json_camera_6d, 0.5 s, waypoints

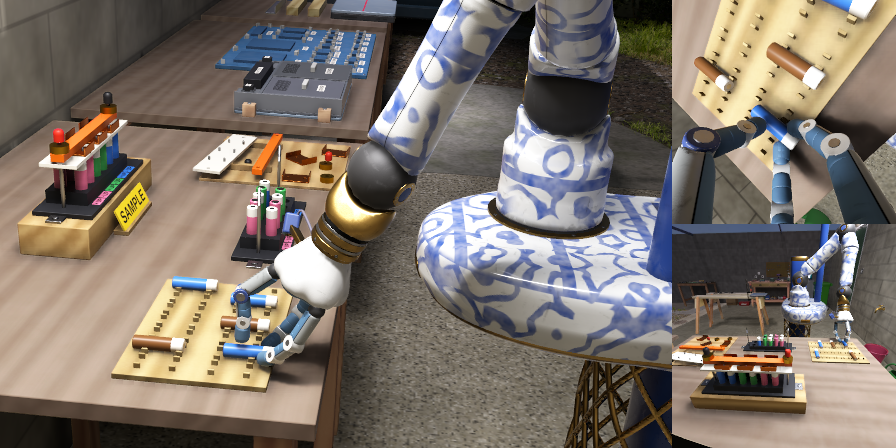R -81 141 1018, -52 77 37, 85 50 14, 22, tips 0 -29 147, 14 4 150, -13 4 150. Base. Camera 557, 5 -92 -39
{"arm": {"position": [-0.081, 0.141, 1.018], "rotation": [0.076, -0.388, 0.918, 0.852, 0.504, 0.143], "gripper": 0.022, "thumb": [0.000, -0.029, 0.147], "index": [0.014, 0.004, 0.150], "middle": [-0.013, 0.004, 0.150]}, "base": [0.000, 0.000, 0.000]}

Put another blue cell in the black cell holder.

{"arm": {"position": [-0.080, 0.119, 1.016], "rotation": [0.111, -0.389, 0.915, 0.855, 0.506, 0.111], "gripper": 0.007, "thumb": [0.000, -0.028, 0.147], "index": [-0.001, 0.002, 0.145], "middle": [0.002, 0.003, 0.144]}, "base": [0.000, 0.000, 0.000]}
